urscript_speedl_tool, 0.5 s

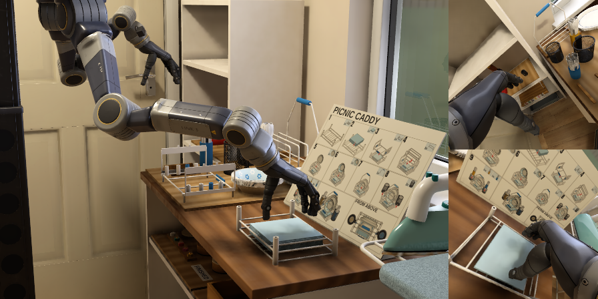R 142 453 1325, 1 100 3, 94 -2 35, 85, tips 15 -2 125, 21 96 126, 4 100 125, -12 101 122, -28 101 104. L -212 256 2081, 0 100 0, -93 0 -38, 96, tips 15 12 123, 21 -106 124, 4 -106 125, -13 -107 122, -28 -104 102. Base. Camera 530, 0 23 97, 100 0 0

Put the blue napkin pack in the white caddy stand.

speedl(in_tool([0.005, -0.001, 0.014, 0.03, -0.03, 0.00]), a=5) # right
rq_move(140) # right
set_thumb([0.000, 0.028, 0.000]) # right
set_index([0.000, -0.027, 0.000]) # right
set_middle([0.000, -0.035, 0.000]) # right
set_ring([0.000, -0.032, 0.000]) # right
set_little([0.000, -0.025, 0.006]) # right
speedl(in_tool([0.000, 0.000, 0.000, 0.00, 0.00, 0.00]), a=5) # left
rq_move(0) # left
set_thumb([0.000, 0.000, 0.000]) # left
set_index([0.000, 0.000, 0.000]) # left
set_middle([0.000, 0.000, 0.000]) # left
set_ring([0.000, 0.000, 0.000]) # left
set_little([0.000, 0.000, 0.000]) # left
set_base([0.000, 0.000, 0.000])
